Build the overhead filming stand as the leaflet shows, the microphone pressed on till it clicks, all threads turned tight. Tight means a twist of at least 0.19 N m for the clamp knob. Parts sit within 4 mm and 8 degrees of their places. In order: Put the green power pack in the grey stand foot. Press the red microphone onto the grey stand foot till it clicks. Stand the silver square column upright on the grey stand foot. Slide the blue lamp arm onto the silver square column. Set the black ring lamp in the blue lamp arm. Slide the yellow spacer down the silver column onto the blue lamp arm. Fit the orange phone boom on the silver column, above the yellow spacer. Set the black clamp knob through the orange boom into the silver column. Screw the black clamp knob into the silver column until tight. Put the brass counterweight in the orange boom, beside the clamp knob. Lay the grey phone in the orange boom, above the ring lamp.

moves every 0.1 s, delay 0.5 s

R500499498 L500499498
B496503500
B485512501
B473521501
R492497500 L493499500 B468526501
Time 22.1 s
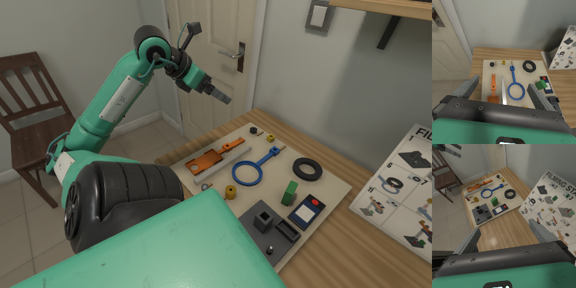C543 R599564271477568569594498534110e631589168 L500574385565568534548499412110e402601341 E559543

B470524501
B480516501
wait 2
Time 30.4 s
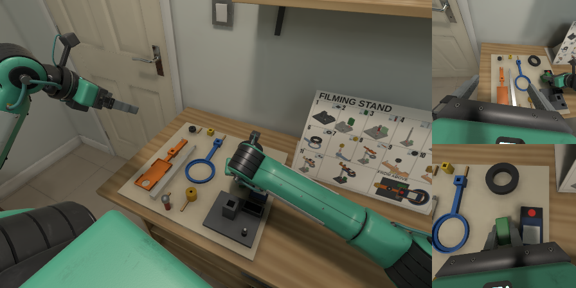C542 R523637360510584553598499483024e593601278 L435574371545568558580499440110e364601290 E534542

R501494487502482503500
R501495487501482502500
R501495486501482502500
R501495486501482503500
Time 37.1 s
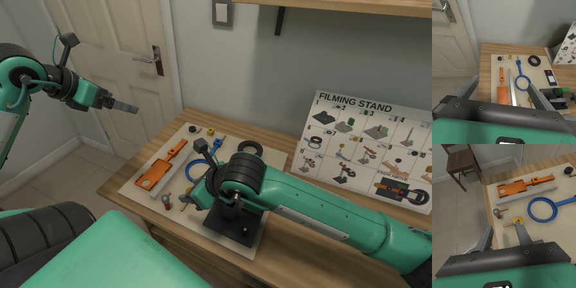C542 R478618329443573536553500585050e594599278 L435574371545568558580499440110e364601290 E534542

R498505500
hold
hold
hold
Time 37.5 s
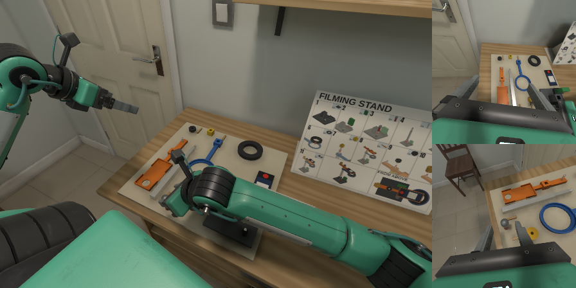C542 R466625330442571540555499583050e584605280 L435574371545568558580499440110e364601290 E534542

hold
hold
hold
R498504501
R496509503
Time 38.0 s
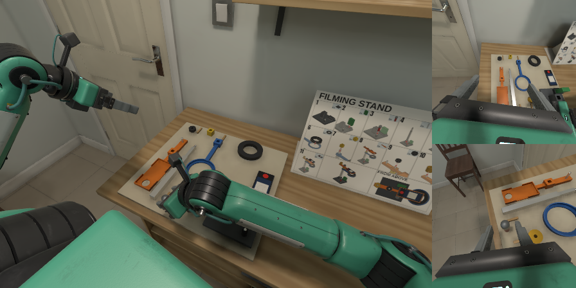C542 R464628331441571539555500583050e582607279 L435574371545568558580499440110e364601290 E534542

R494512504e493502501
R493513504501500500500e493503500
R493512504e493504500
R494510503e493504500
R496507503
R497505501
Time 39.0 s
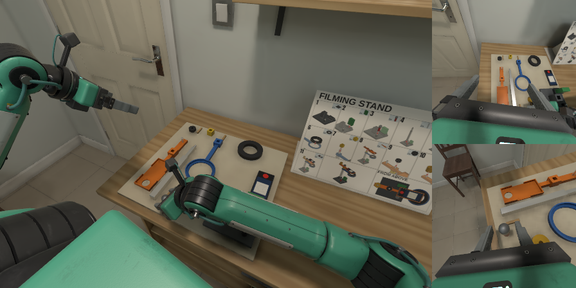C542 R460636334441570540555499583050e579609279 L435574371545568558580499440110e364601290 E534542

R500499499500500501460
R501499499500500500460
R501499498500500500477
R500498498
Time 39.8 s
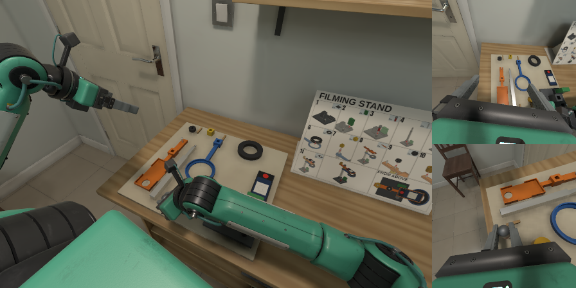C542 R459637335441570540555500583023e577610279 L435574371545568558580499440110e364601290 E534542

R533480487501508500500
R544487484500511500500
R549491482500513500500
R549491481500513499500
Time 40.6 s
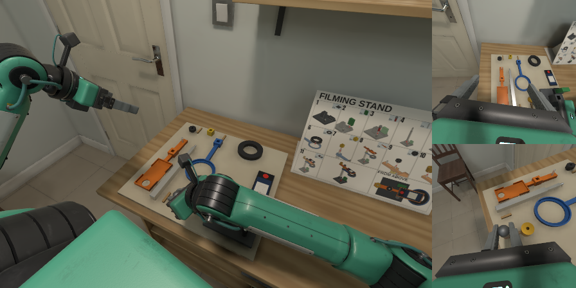C542 R472626330446570547565500576022e588608276 L435574371545568558580499440110e364601290 E534542

R544493483500511500500
R538495485500510500500
R529502488500508499500
R521508492500506499500
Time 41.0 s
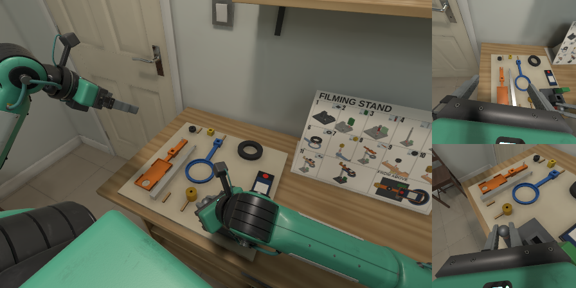C542 R493623323456570556578499562022e603610267 L435574371545568558580498440110e364601290 E534542

R511510495500503500500
R504510497
R501506498
hold
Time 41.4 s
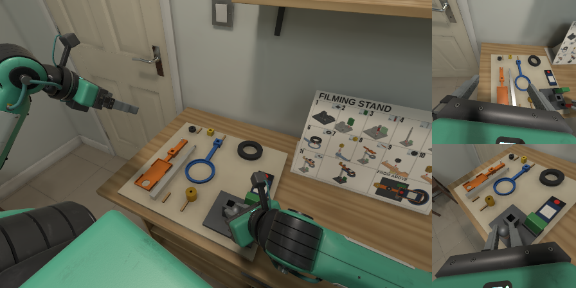C542 R512620316465570563587500549022e615611256 L435574371545568558580499440110e364601290 E534542

hold
hold
hold
hold
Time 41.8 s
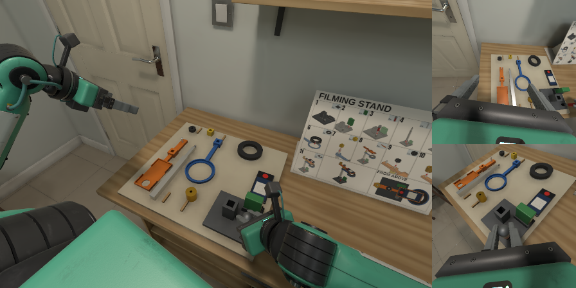C542 R517624314469570564590499544022e618614250 L435574371545568558580499440110e364601290 E534542

hold
R501501500
R501503501
R500505500
R500507499
R500509499
R500509499e501502497
R500509498e501502497
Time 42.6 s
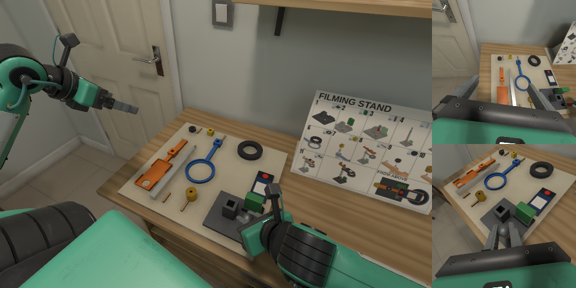C542 R518625315469570564590499544022e618614250 L435574371545568558580499440110e364601290 E534542

R500509498e500503496
R501511498e500504495
R501514499
hold
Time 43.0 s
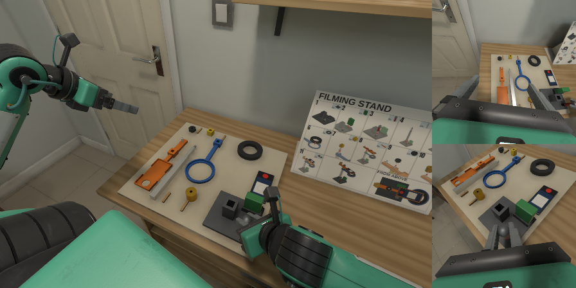C542 R517629315469570564590499544022e618615249 L435574371545568558580499440110e364601290 E534542

hold
hold
R500507499498501500500
R500503499499501500500
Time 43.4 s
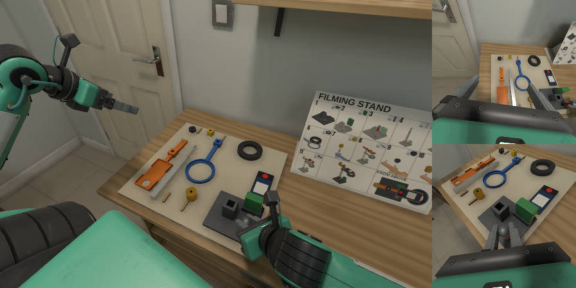C542 R517630315468568566590499544022e619616248 L435574371545568558580499440110e364601291 E534542

R500500499500500500500
R500498499
R500497499
hold
hold
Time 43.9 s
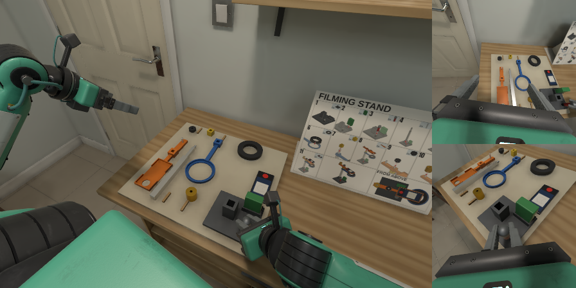C542 R518630315468568566590499544022e619616247 L435574371545568558580499440110e364601291 E534542

R500497499501500500514
hold
R501498499500500500500
R501500499
R502496497 L502502499499500501460
R503490493 L505508499497499502460
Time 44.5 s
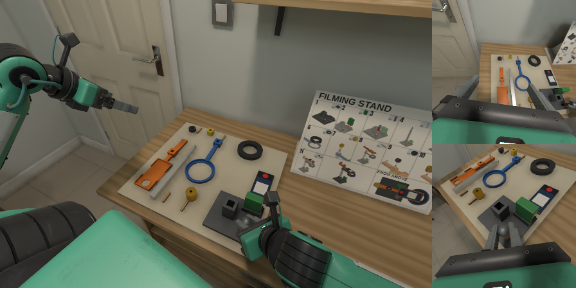C542 R517630315468568566590499544022e618616247 L435574371545568558580499440110e364601291 E534542

R505483489 L509516499495498504460
R508476486 L514525498492497506460
R513471487e513483501 L518532498490496508460
R520470490500501500500e518480498 L520538499488496509479
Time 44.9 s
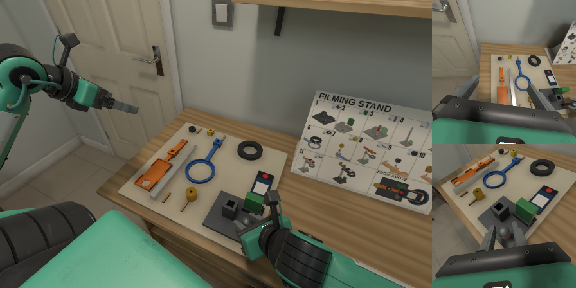C542 R518630315469568566590499544036e618616247 L435574371545568558580499440110e364601290 E534542

R529472497500502500500e523478491 L521541499486496510500
R538474505501502501500e527476482 L522542498486495510500
R545474509501503501500 L523541498486495509500
R547475509501503500500 L523541497485495509500
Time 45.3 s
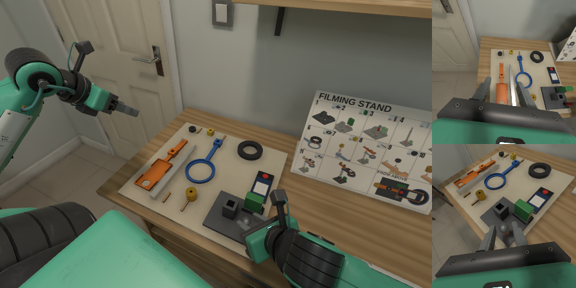C542 R520623311469568566590499544036e621614247 L438581371540574554582498442047e363598292 E534542

R548475505501503500500 L522540498485496509500
R548477498501503501500 L521539498486496508500
R549478490501504501500 L518536497488496506500
R548480483501504500500e524479450 L514532498491497505500
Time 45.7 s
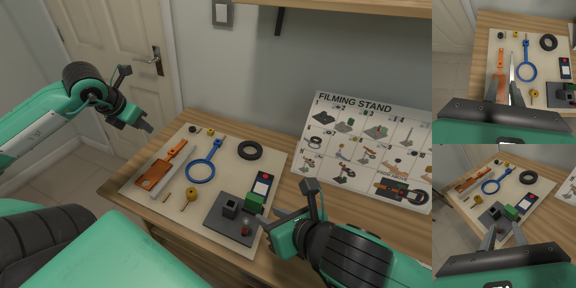C542 R531611311470568567591499542036e630604243 L447599371525588540585500448026e361585302 E534542

R546483478501504500500e521478445 L509529499494498503500
R545484474501504500500 L505526499497499501500
R543486470502504500500 L503520499
R541488468502504500500 L502513500500500500500e508489508
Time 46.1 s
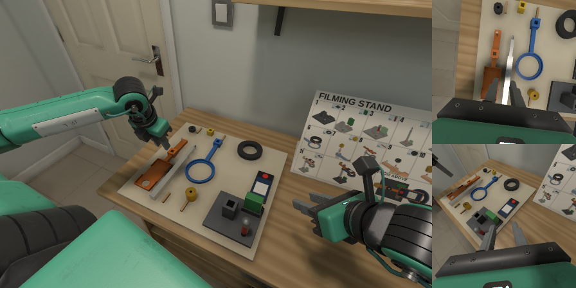C542 R551601313472567569593499538036e641595230 L456616371511597522589500454026e366566319 E534542

R540489466501503501500 L501507500e507489507
R541489465501503501500 L500502500
R540489464501504500500
R539490464501504500500
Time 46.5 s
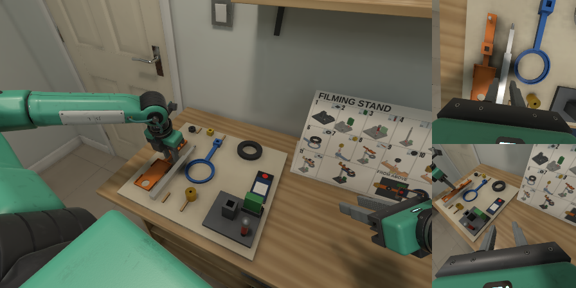C542 R571594305476566571595499532036e650586207 L460630371505599512590501457026e373555329 E534542

R538490466501504500500
R535491469501504500500
R531492473501503500500
R525494478500502501500
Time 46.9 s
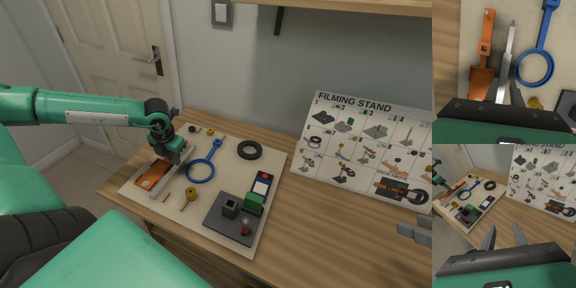C542 R589589291479564574596500528036e651575177 L461634372505599512590501457026e375552332 E534542

R519495483500502501500
R512497488
R506498493
hold
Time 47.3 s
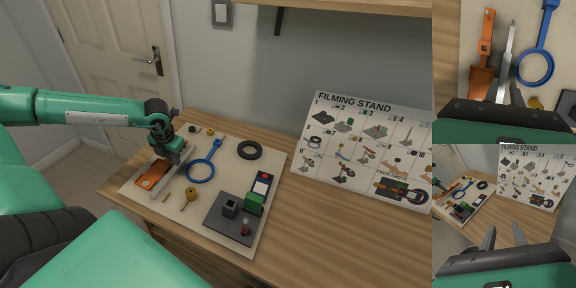C542 R605585278484563576598499522036e642560148 L461634372505599512590501457026e375552332 E534542

hold
R500500499
hold
hold
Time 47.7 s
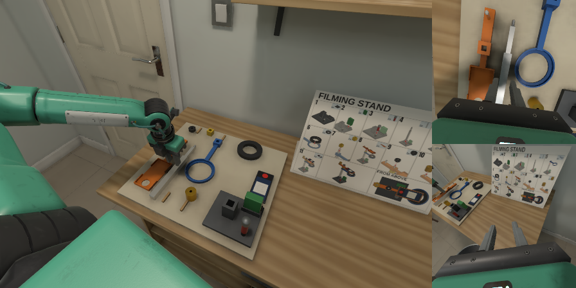C542 R613583270485563576598500519036e634551136 L461634372505599512590501457026e376552332 E534542

hold
hold
R499500499 L499499499
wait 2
R499499499
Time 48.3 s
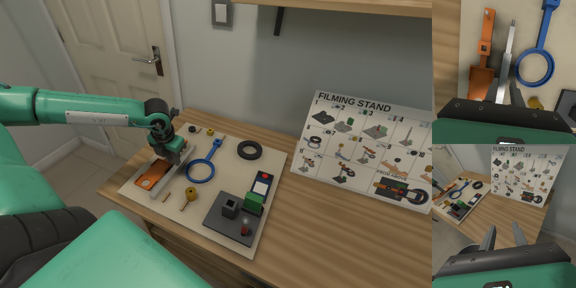C542 R614583270485563576598500519036e633550136 L461634372505599512590501457026e376552332 E534542

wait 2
L500504500
L500511500
L500516501
L500517501
L500516501e511488510
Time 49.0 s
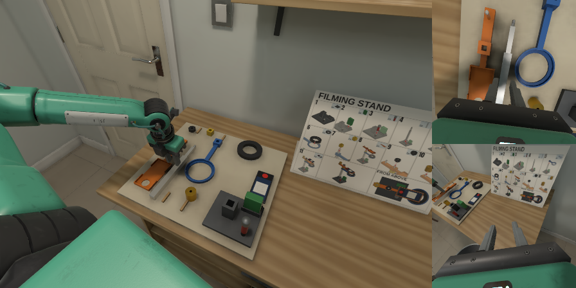C542 R614583270485563576598500519036e634550136 L461634372505599512590501457026e375552332 E534542

Re501503501 L500513500e510488509
L500510500
L500508500
L500504500
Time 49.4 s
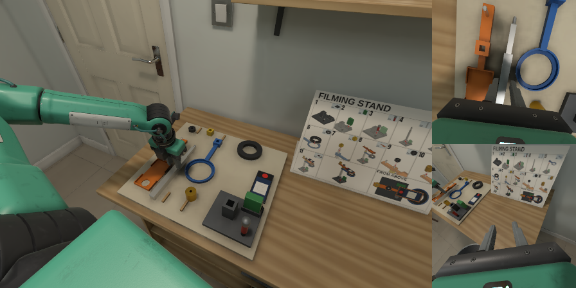C542 R614583270485563576598500519036e634550136 L461639372505599512590501457026e377550334 E534542

hold
hold
L500499499500500500474
hold
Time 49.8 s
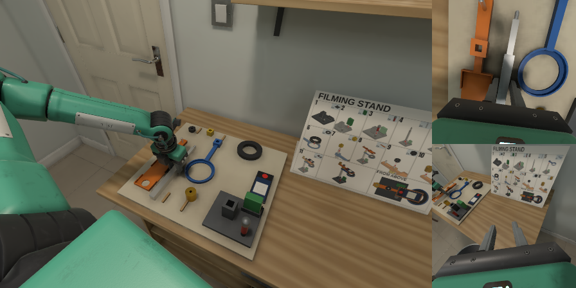C542 R614583270485563576598500519036e634551136 L461645373505599512590501457026e381547337 E534542

hold
hold
L499498500
L499491499
L500482499501500499500
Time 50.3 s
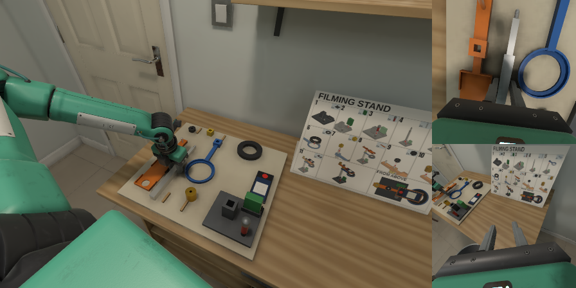C542 R614583270485563576598500519036e634551136 L461646373505599512590501457019e382547338 E534542

L503473497503503498500
L507467494506507497500
L510468492509510496500
L513472490510512494500
L514475490511513492500
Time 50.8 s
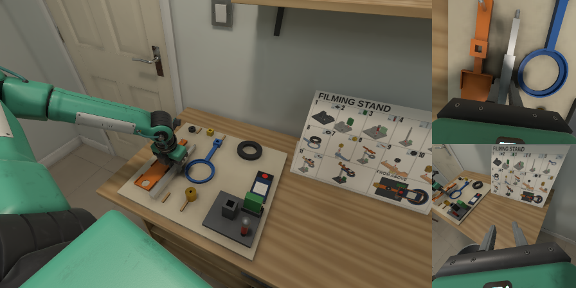C542 R614584270485563576598500519036e634551135 L461644373505599512590501457019e381547337 E534542

L515477489511513491500
L515480488510513491500
L515481488510514491500
L516483488509514490500
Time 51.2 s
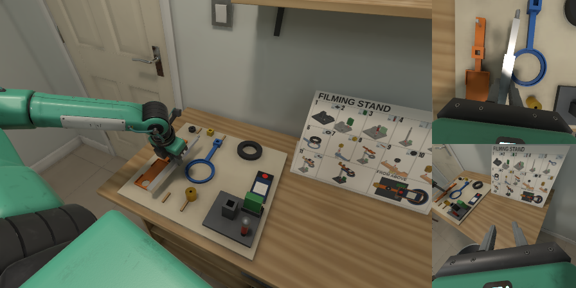C542 R614583270485563576598500520036e634551136 L465631371512597521585501447019e374552330 E534542

L516484488509513490500
L515485488508513489500e494524481
L515485487508513489500e493523480
L515486486507513488500e495522480
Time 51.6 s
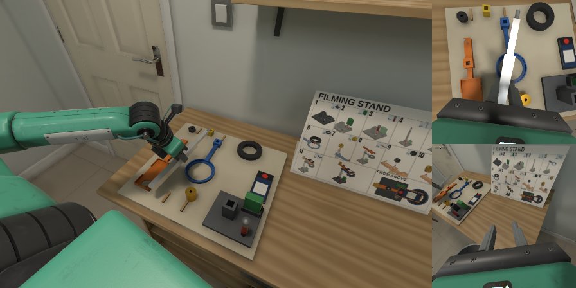C542 R614583270485563576598500520036e634551136 L471622366529591531573500432019e368565322 E534542

L515486486507513488500
L515486486506514488500
L515487486505514488500
L515487485505513487500
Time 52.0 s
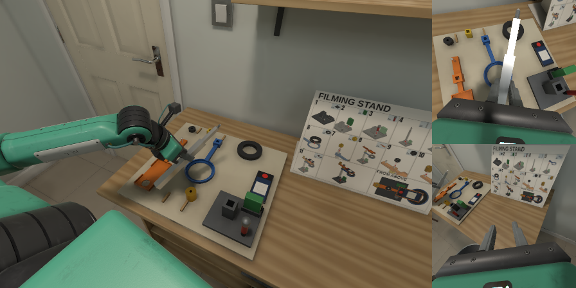C542 R614583270485563576598500520036e634551136 L478616362548580535558500419019e364577313 E534542

L515487485504513487500
L514487484503513487500
L514486485503513487500e500507495
L514486485503514486500e502508497
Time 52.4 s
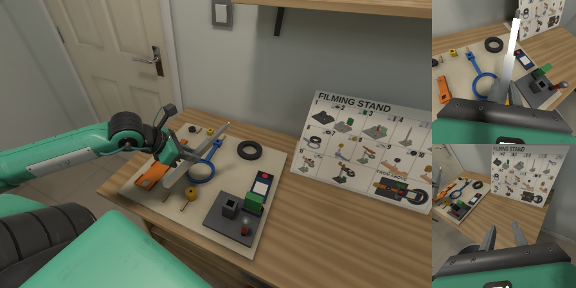C542 R614583270485563576598500519036e634551136 L485610356567567530541500409019e363586306 E534542

L513486485502514486500e504512498
L513487484501513487500
L513487484500513487500
L512486484500513486500
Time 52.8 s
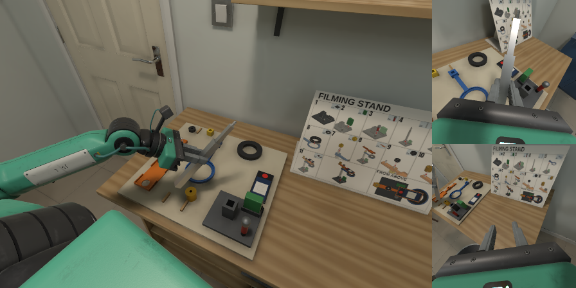C542 R614583270485563576598500519036e634551136 L492606350583552519523499403019e363592301 E534542

L512486484499513486500
L511486483499514487500
L511486483498514487500
L511486484497513487500
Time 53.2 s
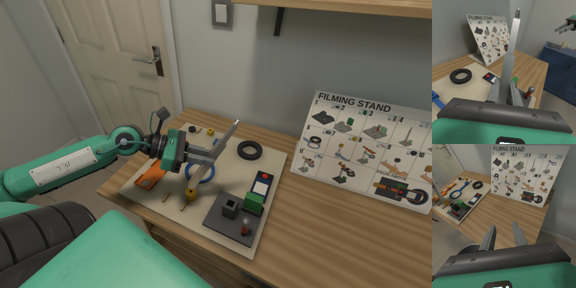C542 R614583270485563576598500519036e634551136 L498600344594534503503499400019e364596300 E534542

L511486484497513487500
L510487485496513488500
L508489487496511490500
L506496489497509492500
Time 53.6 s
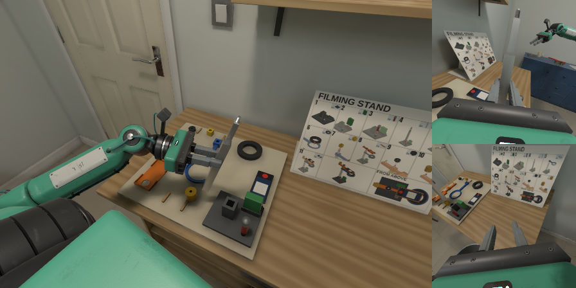C542 R614583270485563576598500519036e634551136 L503595337597514483483499401019e371609300 E534542

L504504491497507493500
L502508495498504496500
L500509497
L499506499500500500500
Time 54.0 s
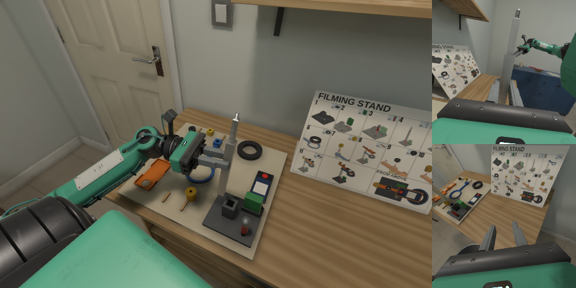C542 R614583270485563576598500519036e634551136 L508589331593495465465499407019e382622302 E534542

L499502499
hold
hold
hold
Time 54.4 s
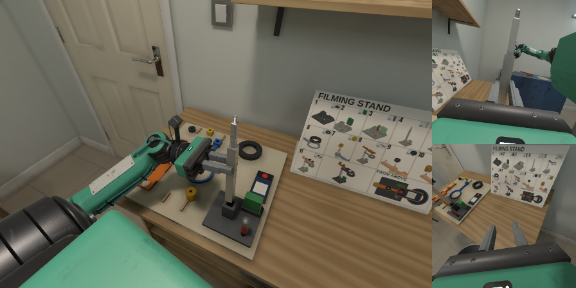C542 R614583270485563576598500519036e634551136 L510591328589487457457499410019e389629301 E534542

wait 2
L501503499
L502507499501500500500
L502509500
L500509500
L499509499
L499511499
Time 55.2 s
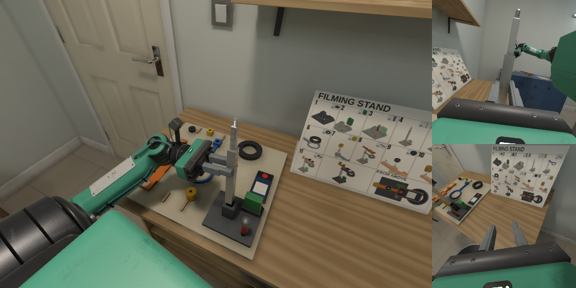C542 R614583270485563576598500519036e634551136 L510592328589487457457499410019e389630300 E534542

L499516500
L499521500
L499521499
L500518499
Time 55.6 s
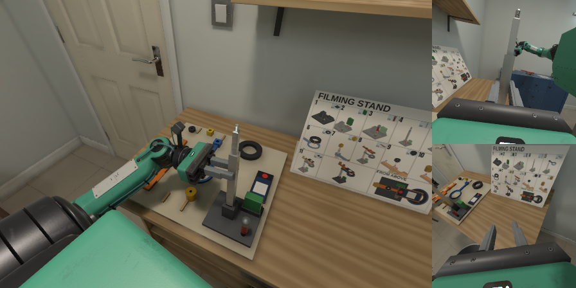C542 R614583270485563576598500519036e634551136 L511596328589487457457499410019e390631299 E534542

L500513500
L499508500
L499504500
hold
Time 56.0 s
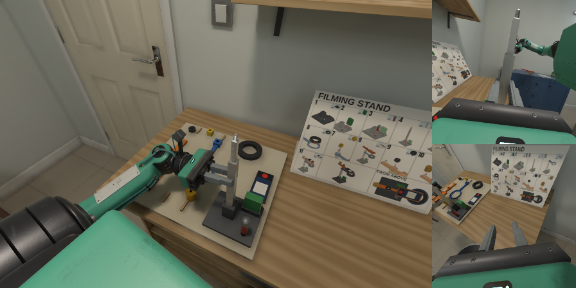C542 R614583270485563576598500519036e634551136 L511603328589487457457499410019e391633296 E534542

hold
L499500500501500500513
hold
hold
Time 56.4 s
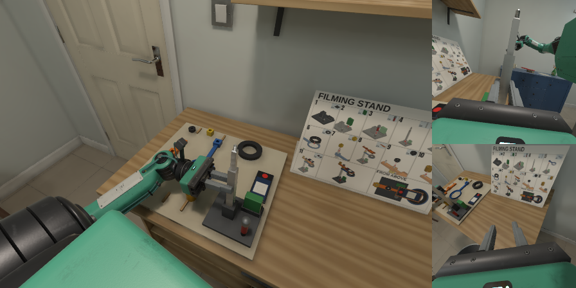C542 R614583270485563576598500519036e634551136 L511609328589487457457499410019e391634293 E534542

hold
L496497500
L490495504e493494502
L482493509500501501500
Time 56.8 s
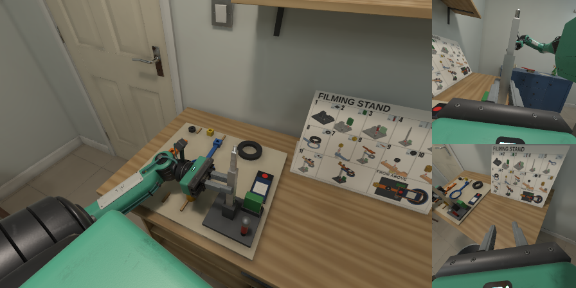C542 R614583270485563576598500519036e634551136 L511610328589487457457499410029e392635293 E534542

L476492515501503503500
L479495518503507506524
L488500519505510508500
L495503519507512510500
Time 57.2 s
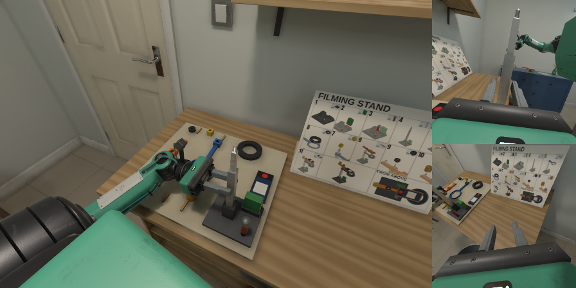C542 R614583270485563576598500519036e634551136 L510609328589487457457500410032e391634293 E534542

L498505518508512511500
L498505518509512512500
L498506517510513511500
L499506517510513511500
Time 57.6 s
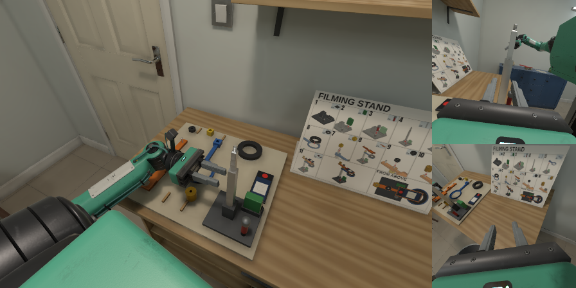C542 R614583270485563576598500519036e634551136 L502607334588492453452499412033e387628299 E534542

L499506518510513510500
L499506519511512510500
L498506519512512509500
L498506519512513508500
